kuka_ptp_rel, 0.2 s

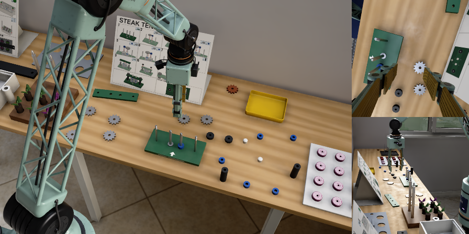R joints 19 26 116 -1 39 64, 638 -216 135, -2 -1 -100, 99 14 -2, 71. Torso joints 19. Base. Camera -312 -502 1265, 61 19 -77, 31 -95 1

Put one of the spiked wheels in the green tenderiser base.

PTP_REL {A1 -0.10, A2 3.38, A3 -2.10, A4 0.28, A5 -1.31, A6 -1.83}
